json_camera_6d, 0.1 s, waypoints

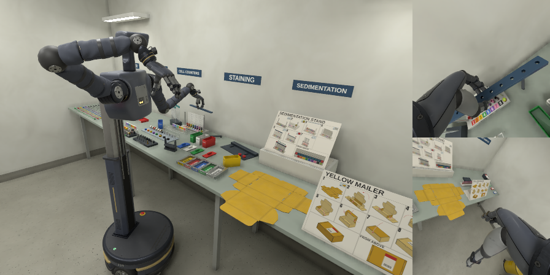R -172 -184 966, -2 93 36, 97 11 -23, 96, tips 15 -12 123, 21 106 124, 4 106 125, -13 107 122, -28 104 102. L -60 -277 2111, -4 93 37, -74 22 -63, 21, tips 15 -29 124, 24 -65 125, 6 -65 125, -10 -43 55, -22 -42 51. Base. Camera 777, 2 -93 -36
{"right": {"position": [-0.172, -0.184, 0.966], "rotation": [0.256, -0.341, 0.904, 0.966, 0.112, -0.231], "gripper": 0.096, "thumb": [0.015, -0.012, 0.123], "index": [0.021, 0.106, 0.124], "middle": [0.004, 0.106, 0.125], "ring": [-0.013, 0.107, 0.122], "little": [-0.028, 0.104, 0.102]}, "left": {"position": [-0.060, -0.277, 2.111], "rotation": [0.668, 0.299, -0.682, -0.743, 0.222, -0.631], "gripper": 0.021, "thumb": [0.015, -0.029, 0.124], "index": [0.024, -0.065, 0.125], "middle": [0.006, -0.065, 0.125], "ring": [-0.010, -0.043, 0.055], "little": [-0.022, -0.042, 0.051]}, "base": [0.000, 0.000, 0.000]}

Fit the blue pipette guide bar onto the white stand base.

{"right": {"position": [-0.172, -0.184, 0.966], "rotation": [0.256, -0.341, 0.905, 0.966, 0.112, -0.231], "gripper": 0.096, "thumb": [0.015, -0.012, 0.123], "index": [0.021, 0.106, 0.124], "middle": [0.004, 0.106, 0.125], "ring": [-0.013, 0.107, 0.122], "little": [-0.028, 0.104, 0.102]}, "left": {"position": [-0.083, -0.292, 2.180], "rotation": [0.668, 0.299, -0.681, -0.743, 0.230, -0.628], "gripper": 0.006, "thumb": [0.017, -0.049, 0.117], "index": [0.023, -0.055, 0.122], "middle": [0.005, -0.055, 0.121], "ring": [-0.010, -0.043, 0.055], "little": [-0.022, -0.042, 0.051]}, "base": [0.000, 0.000, 0.001]}
